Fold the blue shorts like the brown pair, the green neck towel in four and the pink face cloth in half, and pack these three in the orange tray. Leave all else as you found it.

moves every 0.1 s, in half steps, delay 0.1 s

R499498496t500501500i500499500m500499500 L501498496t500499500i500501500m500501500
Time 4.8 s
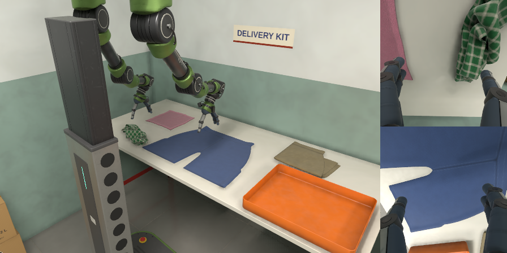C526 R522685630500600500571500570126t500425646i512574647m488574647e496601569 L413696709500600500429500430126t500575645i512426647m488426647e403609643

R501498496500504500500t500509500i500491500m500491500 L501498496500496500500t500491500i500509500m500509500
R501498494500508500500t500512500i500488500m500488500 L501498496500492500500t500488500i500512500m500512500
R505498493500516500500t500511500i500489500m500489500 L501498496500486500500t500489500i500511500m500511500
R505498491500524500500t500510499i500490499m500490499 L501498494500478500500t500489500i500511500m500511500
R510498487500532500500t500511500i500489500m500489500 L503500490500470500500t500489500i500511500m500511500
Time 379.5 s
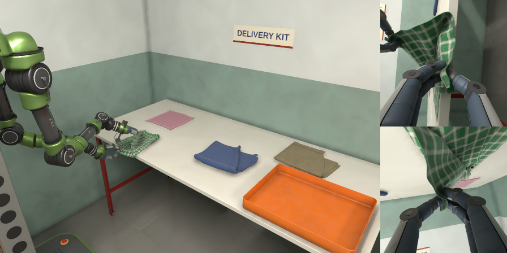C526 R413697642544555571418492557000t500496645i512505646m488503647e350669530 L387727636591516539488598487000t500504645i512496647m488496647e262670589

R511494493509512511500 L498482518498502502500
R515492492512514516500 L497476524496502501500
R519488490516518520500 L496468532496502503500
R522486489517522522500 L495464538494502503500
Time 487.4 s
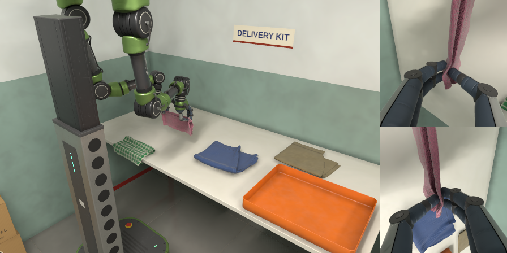C526 R495679644533587537558450564001t500485643i512502646m488503647e448625561 L458679678533587537442550435002t500516644i512497647m488497647e373625630

B459445498
B461448498
B463451498
B467456498
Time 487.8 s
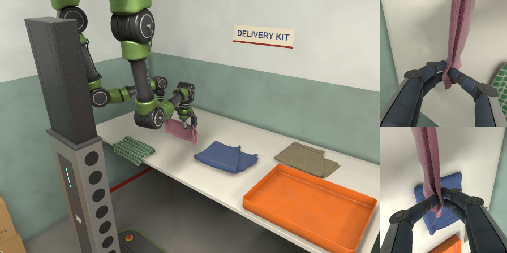C526 R501679616534587537558450564001t500485643i512502646m488503647e453625533 L463679650533587537442550436002t500516644i512497647m488497647e379625602

B471461498
B475467499
B479472499
B484478499
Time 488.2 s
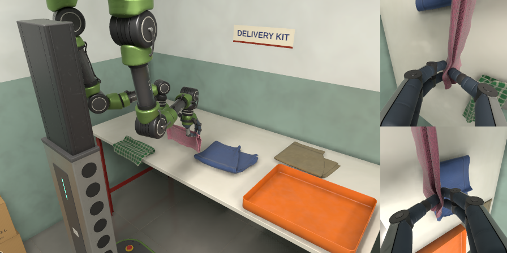C526 R505679596534587537559450564001t500485643i512502646m488503647e457625512 L468679630533587537442550436002t500516644i512497647m488497647e383625582

B488484499
B493491500
hold
hold
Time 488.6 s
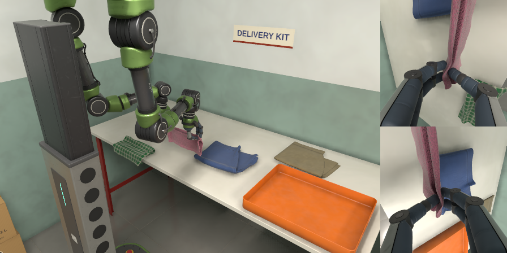C526 R506679589534587537559450564001t500485643i512502646m488503647e459625503 L469679623533587537441550436002t500516644i512497647m488497647e385625573

hold
hold
hold
R499498492
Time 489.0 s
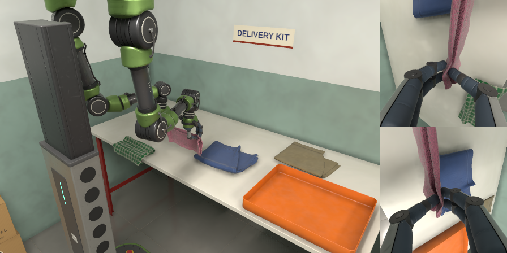C526 R506679590534587537559450564001t500485643i512502646m488503647e459625503 L469679624533587537442550436002t500516644i512497647m488497647e385625573

hold
hold
hold
hold
